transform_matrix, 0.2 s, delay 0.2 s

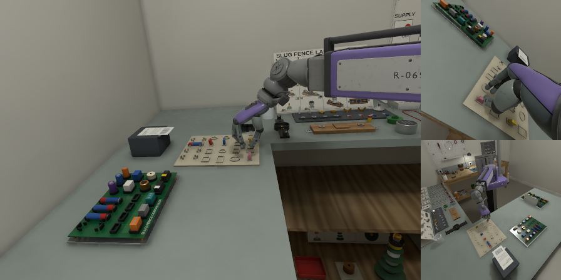R 565 -262 61, 1 0 -100, 97 24 1, 11, tips 16 35 121, 23 62 123, 6 61 122, -8 31 78, -18 32 70. Base. Camera 380 432 376, 37 -85 -38, -93 -36 -10
matrix: -0.240 0.971 0.005 0.565 0.971 0.240 0.005 -0.262 0.003 0.006 -1.000 0.061; gripper: 0.011; thumb: 0.016 0.035 0.121; index: 0.023 0.062 0.123; middle: 0.006 0.061 0.122; ring: -0.008 0.031 0.078; little: -0.018 0.032 0.070
base: 0.000 0.000 0.000

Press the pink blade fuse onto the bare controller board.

matrix: -0.214 0.977 -0.003 0.560 0.977 0.214 -0.004 -0.270 -0.004 -0.004 -1.000 0.057; gripper: 0.015; thumb: 0.015 0.033 0.122; middle: 0.006 0.062 0.123; little: -0.018 0.033 0.071
